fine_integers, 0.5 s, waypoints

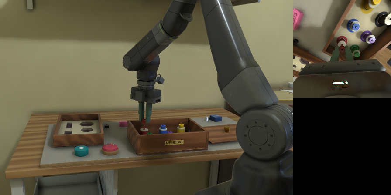R 561 37 104, 0 0 -100, -92 -39 0, 19. Base. Camera -307 580 421, 82 -52 -22, -53 -85 4
56059,3661,10392,-26140,17397,33,1917,0,0,0

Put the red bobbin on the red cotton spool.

56108,3698,8786,-26026,17544,16,941,13,5,-3
